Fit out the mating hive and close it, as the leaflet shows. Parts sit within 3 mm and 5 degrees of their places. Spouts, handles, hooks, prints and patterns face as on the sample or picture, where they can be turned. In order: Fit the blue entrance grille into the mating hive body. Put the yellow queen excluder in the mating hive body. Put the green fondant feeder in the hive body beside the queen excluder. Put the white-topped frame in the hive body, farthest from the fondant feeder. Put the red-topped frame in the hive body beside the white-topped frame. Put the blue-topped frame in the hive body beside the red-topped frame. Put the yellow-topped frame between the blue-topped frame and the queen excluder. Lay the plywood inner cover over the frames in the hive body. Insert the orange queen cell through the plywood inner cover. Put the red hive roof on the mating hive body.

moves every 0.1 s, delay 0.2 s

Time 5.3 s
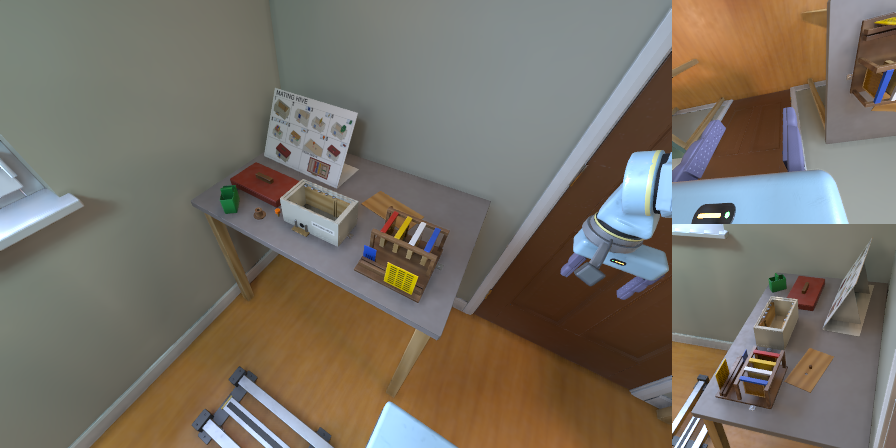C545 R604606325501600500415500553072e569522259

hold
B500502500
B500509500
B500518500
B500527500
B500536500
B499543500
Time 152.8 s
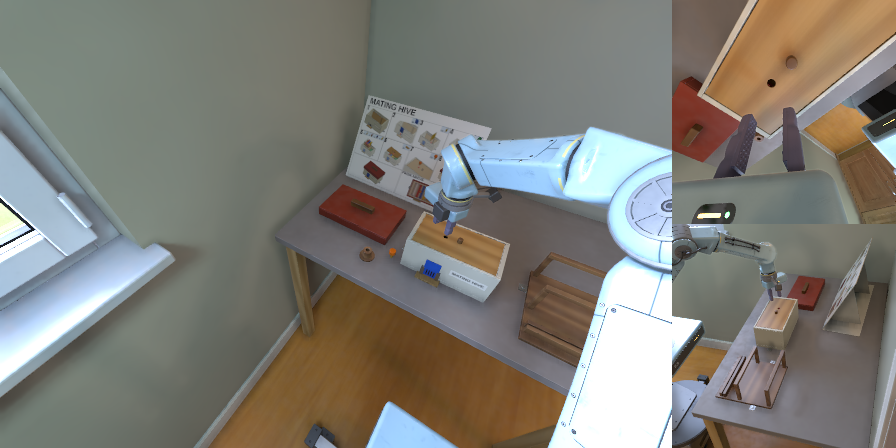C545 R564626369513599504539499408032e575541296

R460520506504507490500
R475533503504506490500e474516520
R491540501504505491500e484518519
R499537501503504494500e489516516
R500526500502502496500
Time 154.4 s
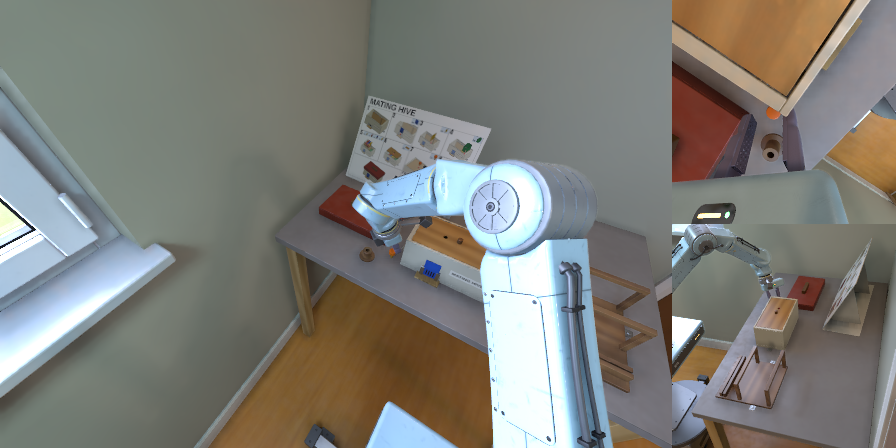C545 R541650373540591510522501403032e552553311

R500510502
R500506501
R500503500
R500501501
hold
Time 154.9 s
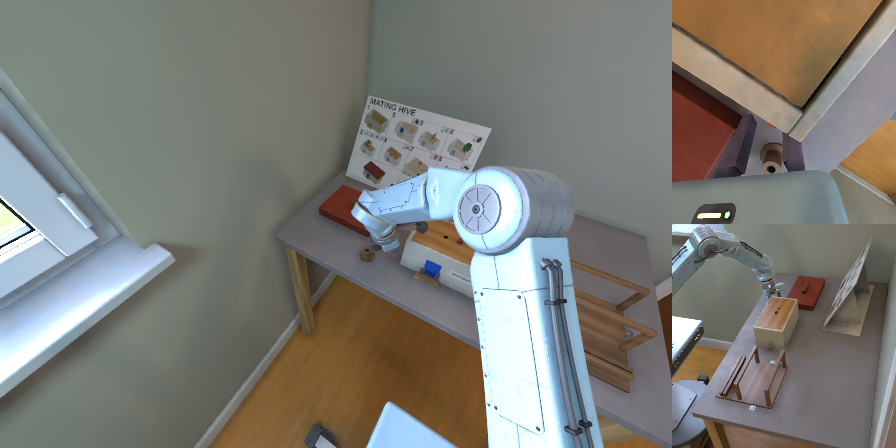C545 R541655375540591510523501403032e551557314

R500500500500500500483
hold
hold
hold
R500500500500500500493
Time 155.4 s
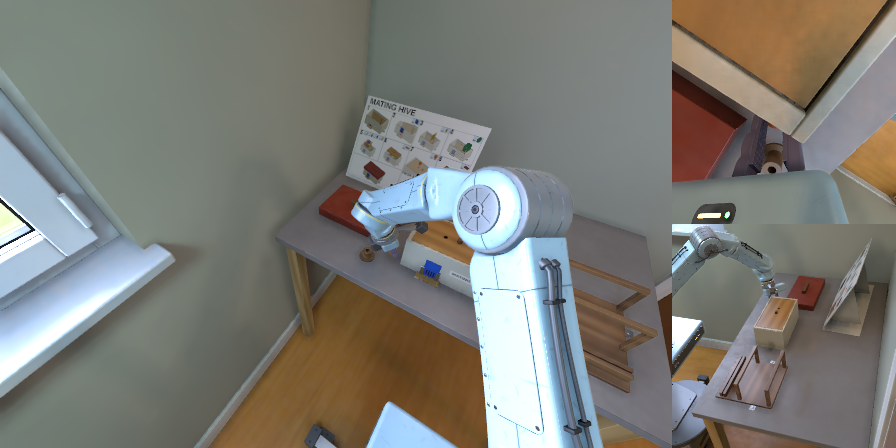C545 R541656375540591510523501403018e551557314

hold
hold
hold
R500489500500501500500
R500477499500504500500
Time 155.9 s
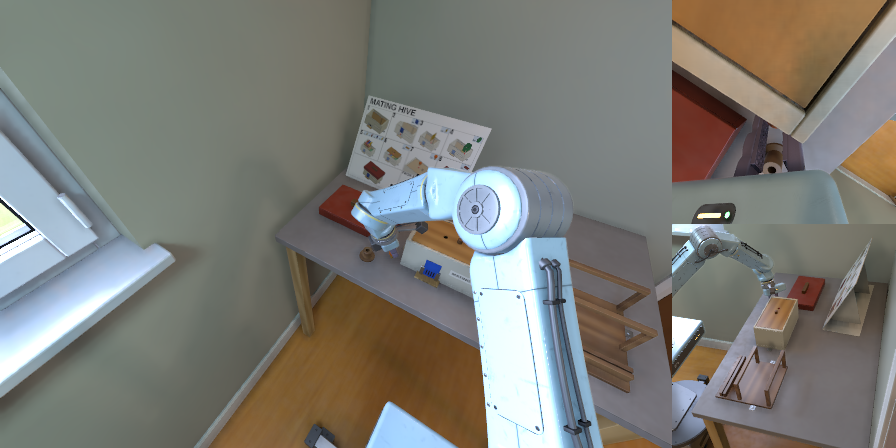C545 R541656375540591510523501403018e551557314

R500464499500507500500
R501456500500509500500
R503451499500512500500
R508451498500513500500
R522461497499513500500
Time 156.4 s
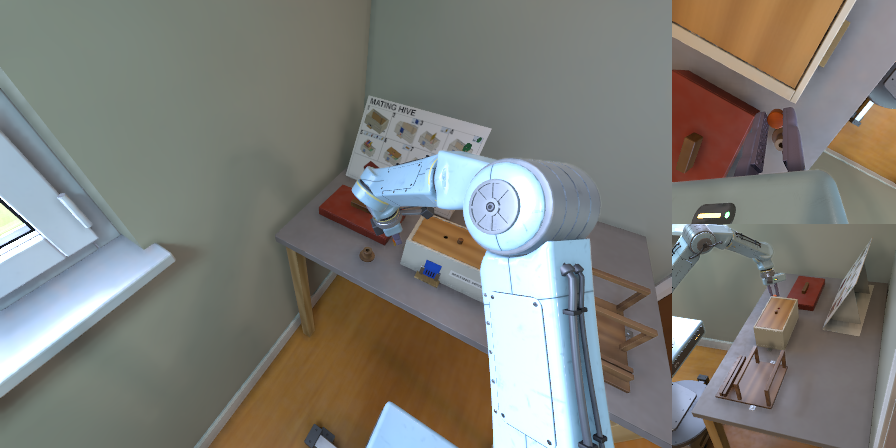C545 R541639375540591506511501401018e551551309

R536472496499514500500
R546483496500513500500
R548491496500512500500
R545498496500512500500
R537505496500511499500
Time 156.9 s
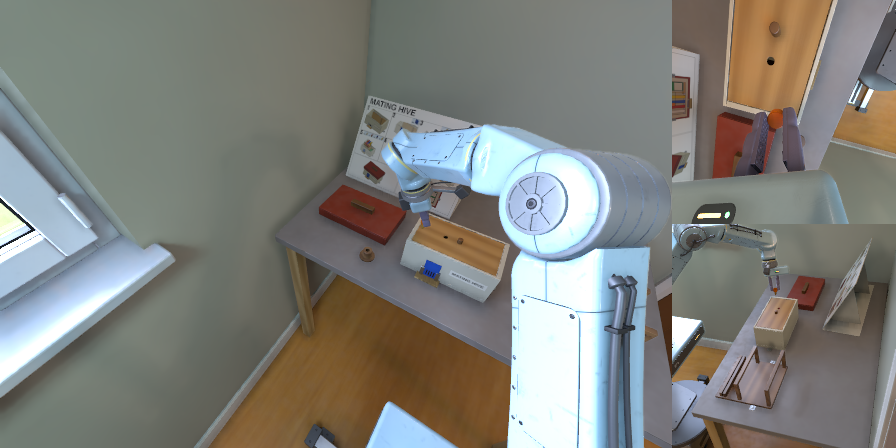C545 R558622373540592496486501401018e556544303

R522511497500508499500
R508515499500505500500
R502513500
R501508500500501500500
R500503500
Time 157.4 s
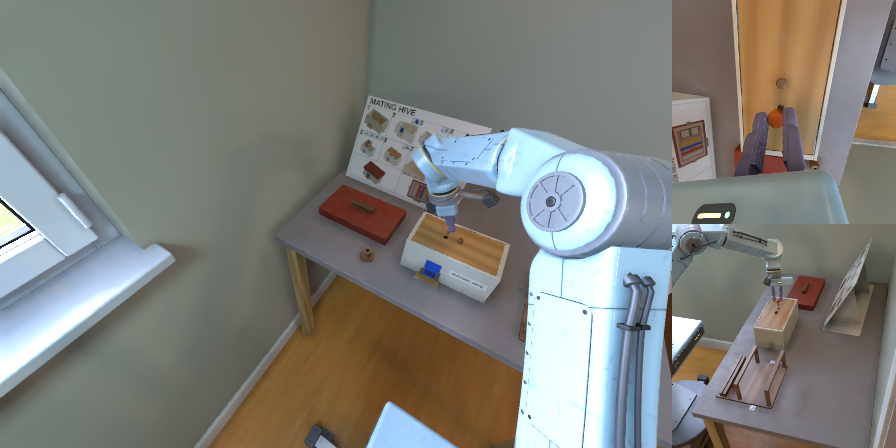C545 R571626371539591489471501404018e562546303

hold
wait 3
R500501500
R500504500
R500505501
R500505501
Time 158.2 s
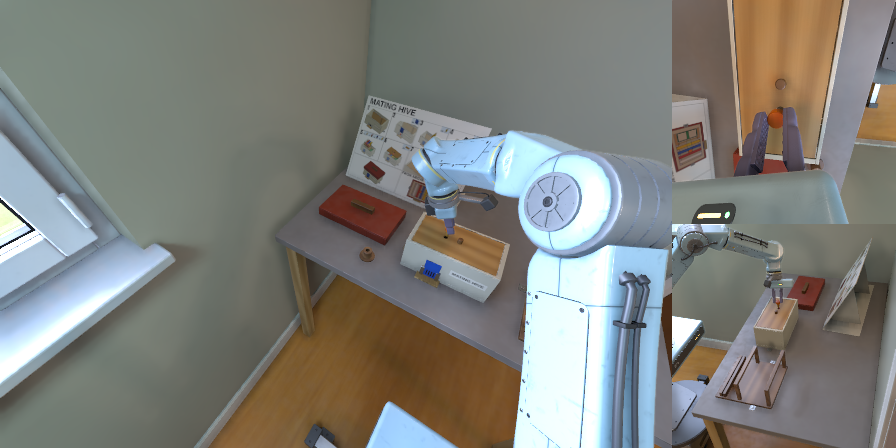C545 R571628371539591489471501404018e563546304

R500505500
R500506500
R500506500
R500506500
R500506500e504503502
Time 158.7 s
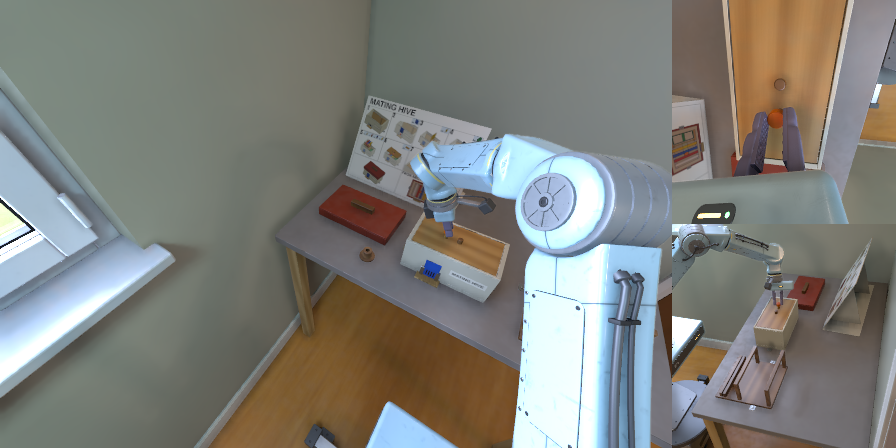C545 R571631372539591489471501404018e563548305

R500506500
R500505500
R499504500
R499503500500500500511
hold
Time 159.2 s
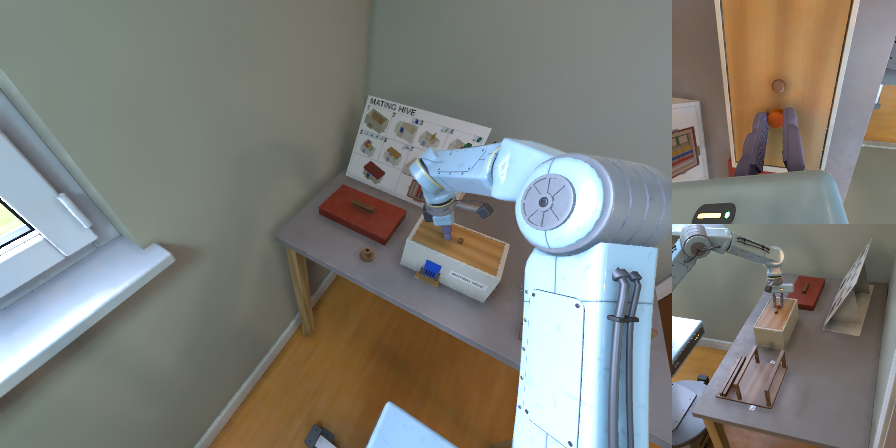C545 R571634372539591489471501404018e564549306

hold
hold
hold
hold
R500491499501500500500
R498484500501501502508
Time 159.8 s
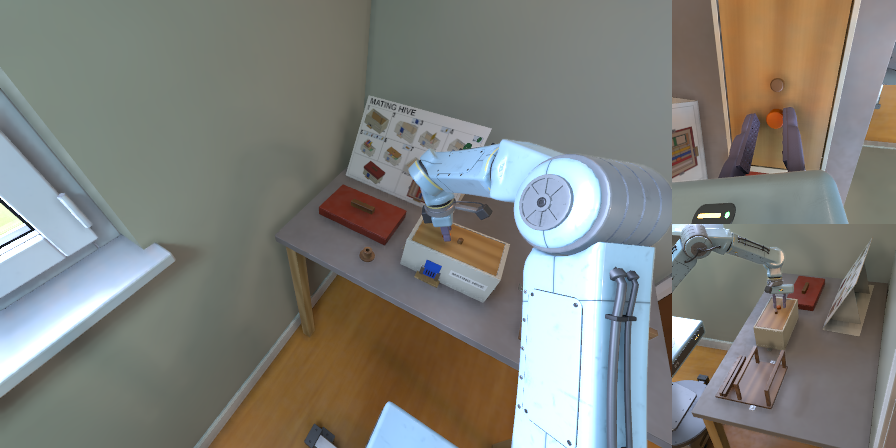C545 R571635372539591489471501404029e564549307

R490485507503502505500
R480495518505503509500
R469503527507505512500
R463509533508505513500
R460512536508505513500
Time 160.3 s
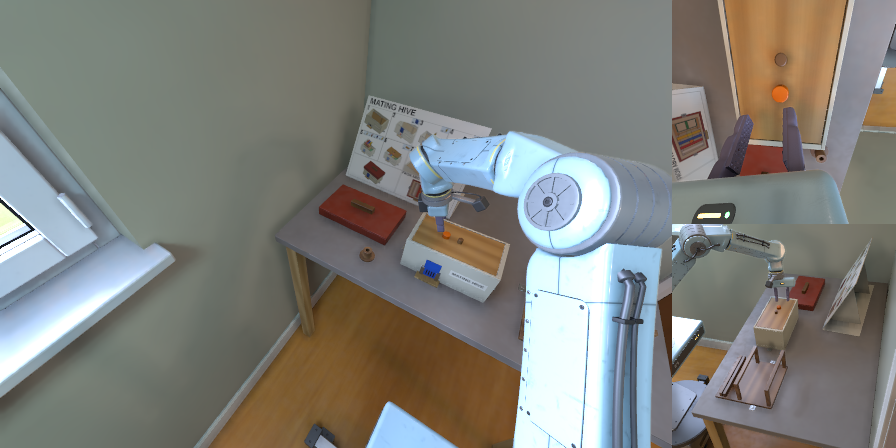C545 R565630377529595493467504406037e564548306

R459513536508506514500
R458513537507506515500
R458512537507506515500
R458512537507506515500
R459512537507506515500
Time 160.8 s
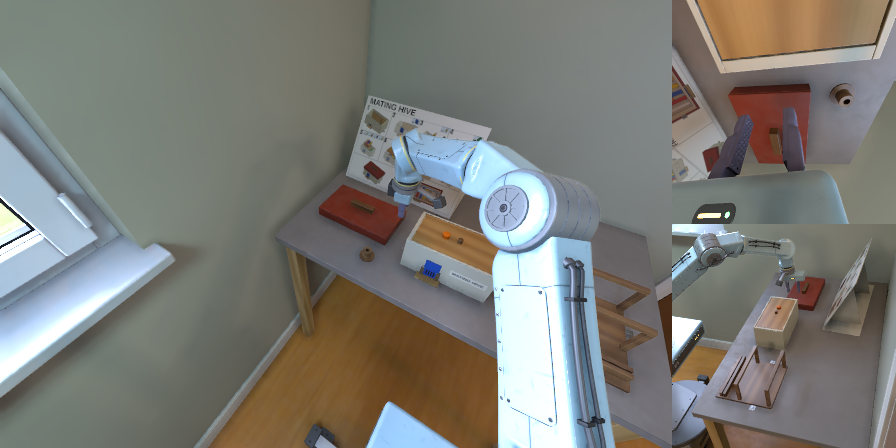C545 R542636396504600505456506410037e561561316

R461511535506505514500
R466509530505504513500
R474507523504504510500
R482506517502503507500
R489503510501501504500
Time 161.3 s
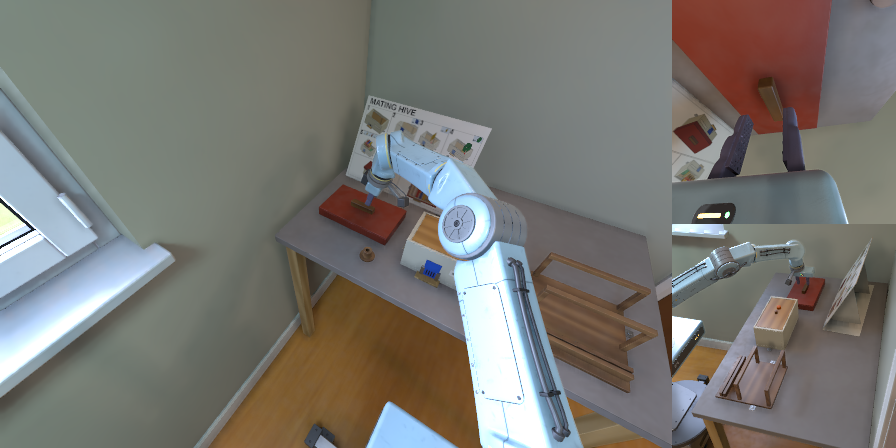C545 R522641413480597516447502416037e555579327

R494502505501501502500
R498500502501501501500
hold
hold
hold
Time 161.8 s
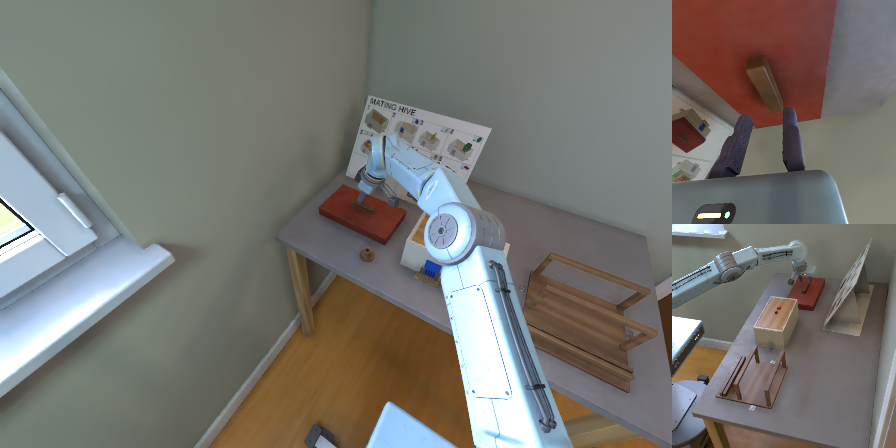C545 R518643417475595518444501417037e552586330

hold
R501508501
R501515502
R501518502
R501515502
R501513502
R501510501
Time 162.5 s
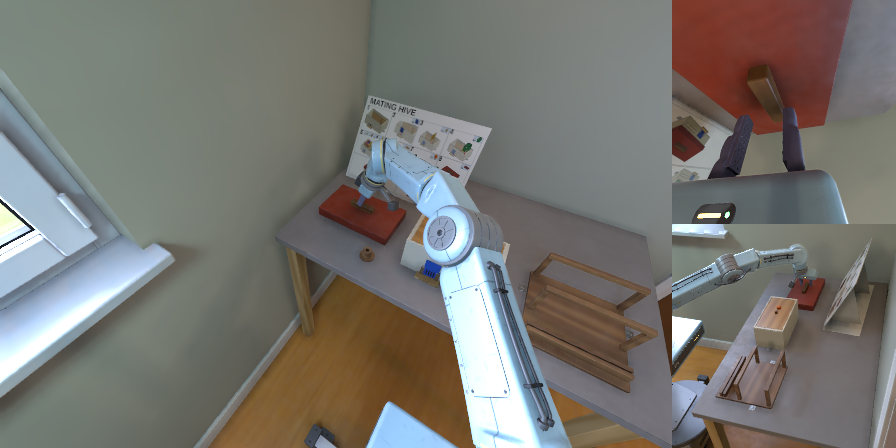C545 R518647418475595518444501417037e552589330

R500507500
R500505501
R500502501
hold
R501499500500500500473
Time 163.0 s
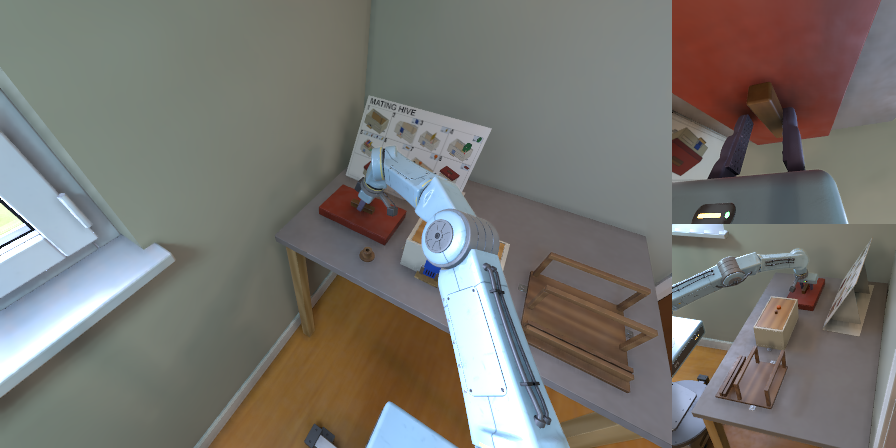C545 R518653419475595518444501417037e552592331

hold
R500500500
hold
hold
hold
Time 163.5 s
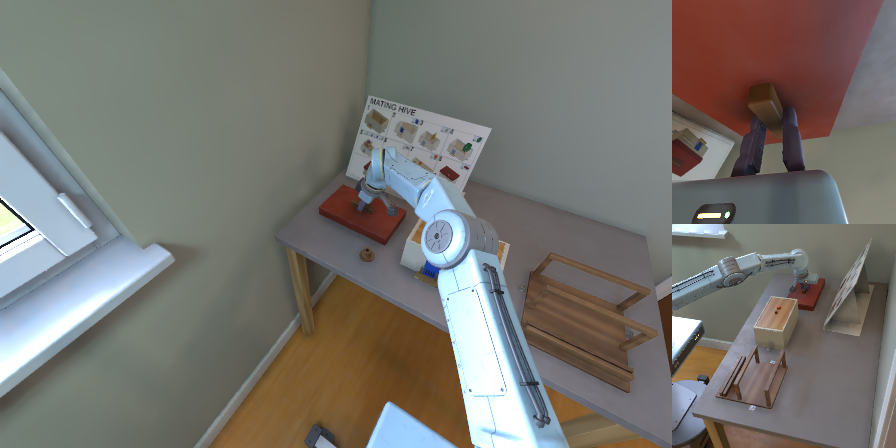C545 R519653419475595518444501417019e552592331

hold
hold
R500488500
R500474500
R500458500
